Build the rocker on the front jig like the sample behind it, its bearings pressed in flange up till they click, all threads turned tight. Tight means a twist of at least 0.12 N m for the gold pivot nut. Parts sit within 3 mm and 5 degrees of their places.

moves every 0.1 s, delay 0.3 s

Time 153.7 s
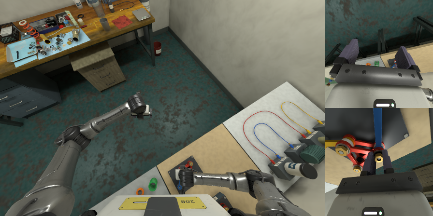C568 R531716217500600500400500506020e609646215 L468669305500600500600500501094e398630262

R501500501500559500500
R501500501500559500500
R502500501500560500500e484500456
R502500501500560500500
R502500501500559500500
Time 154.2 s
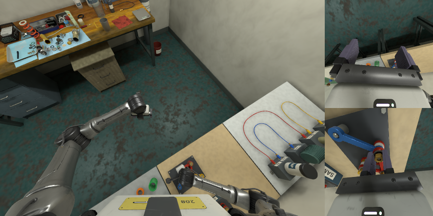C568 R531716218500600500459500591020e606647195 L468669305500600500600500501094e398630262

R502500500500560500500
R502500500500560500500
R501500500500559500500
R501500500500559500500
R501500500499560500500
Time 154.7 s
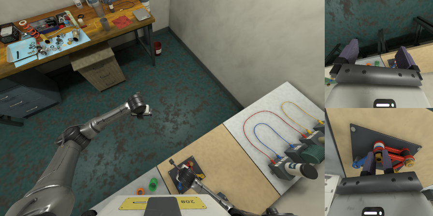C568 R531716218500600500563500578020e595646172 L468669305500600500600500501094e398630262

R501500500499560500500
R501500500499559500500
R501500499500555500510
R500500499500535500509
R500500499499513500500
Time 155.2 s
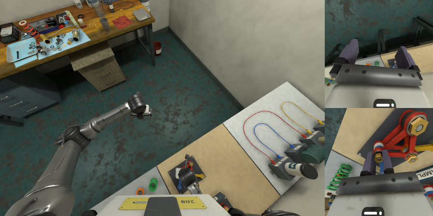C568 R531716218500600500598500480020e571642152 L468669305500600500600500501094e398630262

hold
R498499502500496500500
R498499502501476500500
R499499501501454500500
R501500500500442500500
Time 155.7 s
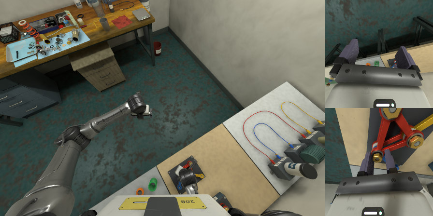C568 R532716217500600499582500442029e555638146 L468669305500600500600500501094e398630262

R499500501500440501500e560513533
R499500500500440501500
R500500500500440500500
R500500500499440500500
R500500500499441500500
